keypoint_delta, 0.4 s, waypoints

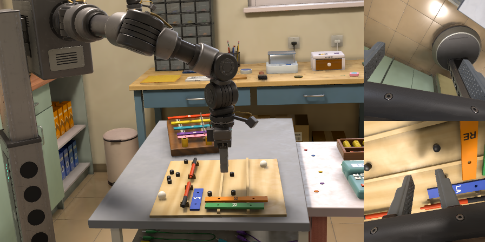R 87 526 1384, 0 100 0, -11 0 -99, 32. L -217 258 2341, 0 100 0, 13 0 -99, 110. Base. Camera 1413, -2 27 96, 100 7 0

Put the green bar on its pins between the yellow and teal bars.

R523522376503500497498499498 L500500500 B500500500
